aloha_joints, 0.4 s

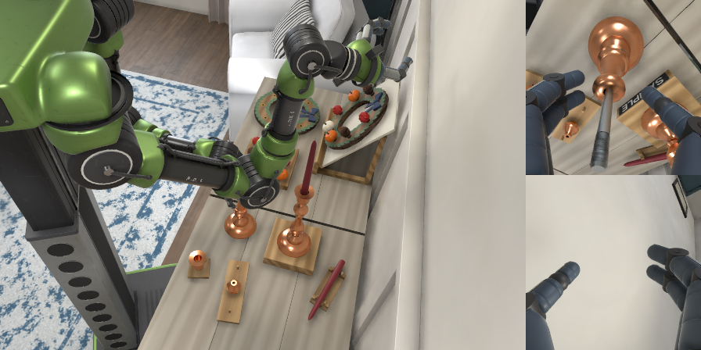R joints -11 46 126 -16 -102 -69, 691 -99 802, 84 53 -8, -44 77 46, 70, tips 0 -44 145, 12 43 147, -12 43 147. L joints -35 -11 109 -25 -69 -133, 408 34 166, -4 -4 -100, 99 14 -5, 58, tips 0 38 145, 12 -37 146, -12 -37 147. Torso joints 798. Base. Camera 219 -777 1279, 19 62 -76, 97 -24 5
[-0.610, -0.189, 1.898, -0.436, -1.204, -2.324, 0.46, 0.000, 0.038, 0.145, 0.012, -0.037, 0.146, -0.012, -0.037, 0.147, -0.187, 0.794, 2.201, -0.274, -1.787, -1.207, 0.55, 0.000, -0.044, 0.145, 0.012, 0.043, 0.147, -0.012, 0.043, 0.147, 0.798, 0.000, 0.000, 0.000]

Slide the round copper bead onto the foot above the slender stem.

[-0.779, -0.100, 1.867, -0.464, -1.270, -2.218, 0.46, 0.000, 0.039, 0.145, 0.012, -0.038, 0.146, -0.012, -0.038, 0.147, -0.188, 0.795, 2.203, -0.274, -1.788, -1.207, 0.56, 0.000, -0.045, 0.145, 0.012, 0.043, 0.147, -0.012, 0.043, 0.147, 0.798, 0.000, 0.000, 0.000]
